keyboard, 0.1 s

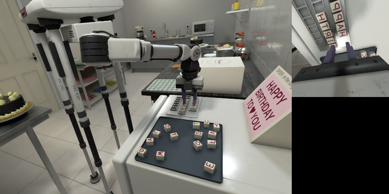R 161 344 634, -1 100 0, 90 1 -43, 34. Base. Camera 409, -5 42 91, 99 12 0

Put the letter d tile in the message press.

> a2 s25
